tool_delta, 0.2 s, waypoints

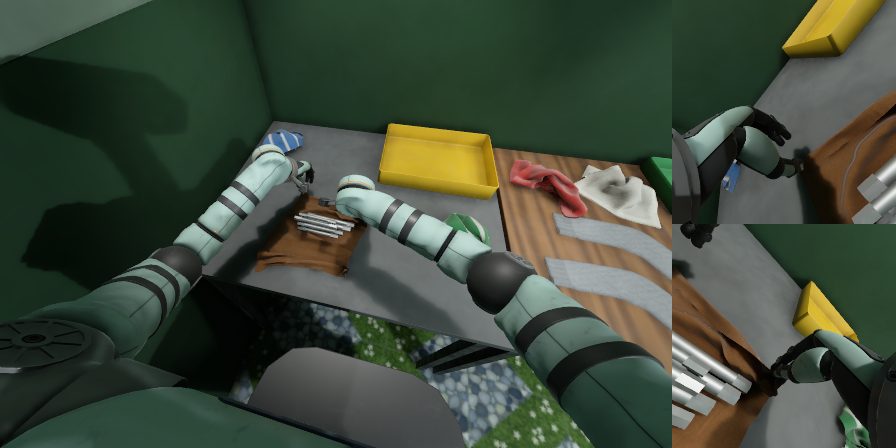R 60 554 432, 0 100 0, 41 0 91, 0, tips 13 41 104, 19 45 106, 4 36 104. L -104 539 532, 3 100 8, -37 9 -92, 31, tips 12 -18 105, 18 -61 105, 3 -61 105. Base. Head 14 49. Camera 1381, -2 81 58, 100 2 0

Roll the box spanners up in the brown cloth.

R500500500500500500500t504531481i496475486m501491493 L499500506498500501490t500495500i500505500m500505500 B500500500 E499500
